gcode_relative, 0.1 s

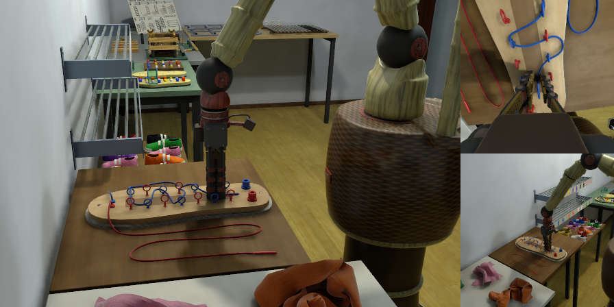R 537 213 42, -1 -1 -100, -1 -100 1, 16. Camera 576 1277 556, -6 -93 -37, -100 7 1

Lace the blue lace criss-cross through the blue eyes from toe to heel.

G91 G1 X0.0 Y0.0 Z0.0 A0.0 B0.0 C0.0 S0.0
